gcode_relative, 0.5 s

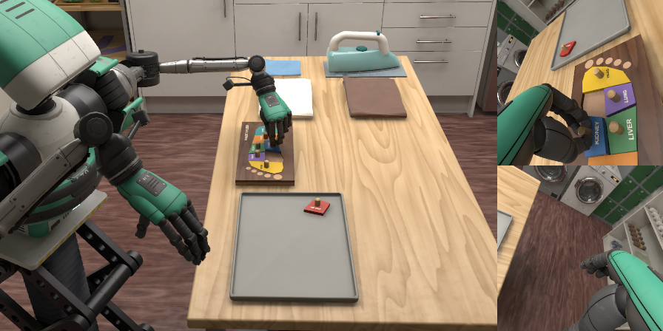R 458 -185 285, 0 0 -100, 100 0 0, 96, tips 15 -12 123, 21 106 124, 4 106 125, -13 107 122, -28 104 102. L 358 558 47, 9 2 -100, -71 70 -5, 6, tips 15 -35 124, 25 -56 126, 6 -55 126, -10 -41 60, -22 -41 54. Base. Camera 871 -806 899, -34 77 -54, 92 38 -3

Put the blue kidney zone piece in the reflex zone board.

T2 G91 G1 X0.3 Y0.2 Z-6.7 A0.0 B0.0 C0.5 S0.0
T2 M100 (thumb) 0.0 2.6 0.3
T2 M100 (index) 0.3 -1.8 0.5
T2 M100 (ring) 0.1 0.1 2.5
T2 M100 (little) 0.7 0.7 0.9
